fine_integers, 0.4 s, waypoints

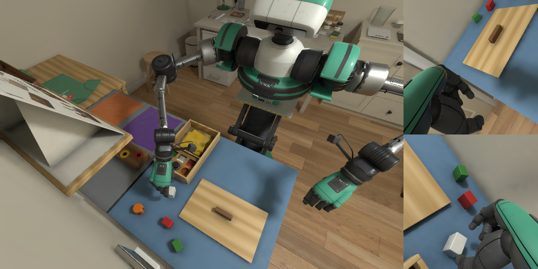R 617 -163 848, 0 -2 -100, 92 39 -1, 29, tips 15 16 124, 15 78 126, 6 44 74, -10 40 66, -22 39 60. L 425 299 925, 1 -1 -100, -86 50 -1, 18, tips 15 -24 124, 15 -70 126, 7 -43 74, -10 -40 66, -22 -39 59. Base. Camera 794 120 1534, -53 -35 -77, -52 85 -3
61725,-16300,84792,17263,26143,-236,2922,1523,1638,12438,1500,7757,12551,593,4362,7439,-996,3991,6611,-2160,3891,5961,42452,29859,92513,-15627,27193,-167,1788,1534,-2388,12441,1515,-7002,12594,655,-4349,7373,-988,-4046,6620,-2160,-3948,5900,0,0,0

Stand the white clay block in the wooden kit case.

61843,-16228,81182,17444,26028,-243,1704,1523,2291,12436,1513,6673,12509,592,4359,7371,-933,4001,6620,-2133,3892,5996,42464,29843,92504,-15603,27222,-174,1797,1464,-2443,12444,1508,-6980,12590,650,-4378,7363,-990,-4049,6635,-2136,-3943,5871,-2,0,0
